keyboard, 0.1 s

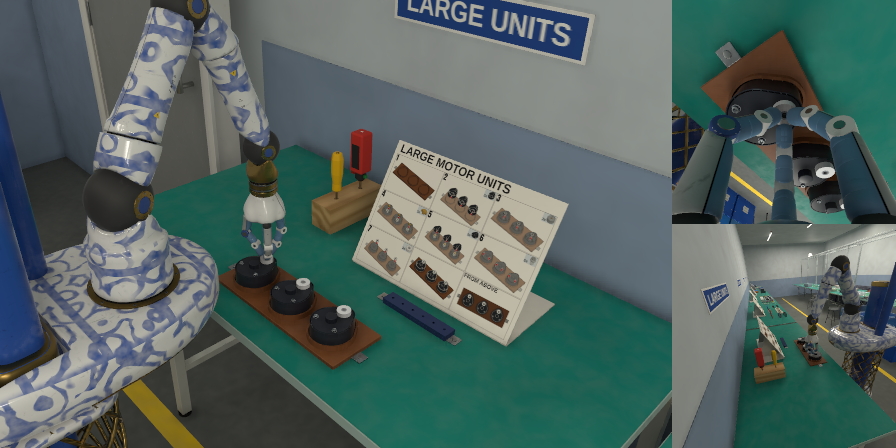R -148 798 1215, -1 100 0, 95 1 -30, 8, tips 0 -12 146, 10 6 146, -10 6 146. Base. Camera 871, 0 51 86, 100 -1 0

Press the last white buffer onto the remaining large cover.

> f3 x4
